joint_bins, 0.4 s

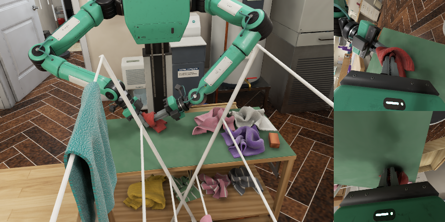R joints 54 47 -87 108 -109 40 -20, 505 -94 859, 13 59 -80, -98 22 0, 7. L joints 85 21 -133 92 32 22 145, 506 -55 886, -10 -87 -48, -25 48 -84, 2. Torso joints 739. Base. Camera 1498 -81 1531, -85 7 -53, 10 99 -4

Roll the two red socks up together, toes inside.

128 128 128 128 128 128 128 10 126 124 129 125 129 126 128 31 128 128 128 128
